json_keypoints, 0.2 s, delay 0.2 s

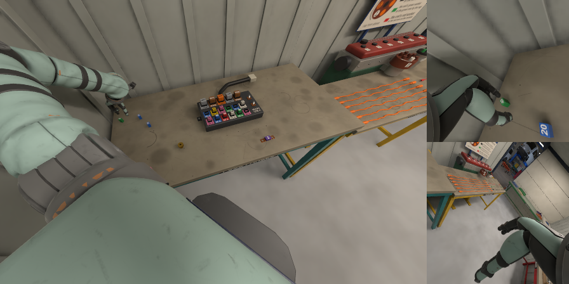R 356 -471 359, 0 0 -100, 91 -42 0, 81, tips 13 -10 103, 18 89 104, 3 90 105. L 219 715 57, 0 -1 -100, 39 -92 1, 24, tips 12 -14 105, 13 -64 106, 5 -36 62. Base. Camera 77 43 556, 43 33 -84, 57 -82 -3
{"right": {"points": [355.4, -471.1, 478.6, 310.0, -449.8, 358.5, 401.2, -492.3, 358.7], "thumb": [12.6, -10.3, 103.3], "index": [17.8, 89.0, 104.3], "middle": [3.4, 89.6, 105.3]}, "left": {"points": [219.1, 716.2, 176.7, 227.5, 694.8, 56.9, 210.4, 735.3, 56.5], "thumb": [12.4, -13.7, 104.5], "index": [12.6, -64.2, 105.6], "middle": [5.2, -36.4, 62.2]}, "base": [0.0, 0.0, 0.000]}

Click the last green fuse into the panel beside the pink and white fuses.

{"right": {"points": [355.3, -471.2, 478.6, 310.0, -449.8, 358.6, 401.2, -492.3, 358.7]}, "left": {"points": [195.8, 737.3, 172.1, 205.1, 716.8, 52.2, 185.9, 755.9, 52.0], "thumb": [12.2, -14.2, 105.0], "index": [12.5, -64.4, 105.7], "middle": [5.2, -36.5, 62.3]}}
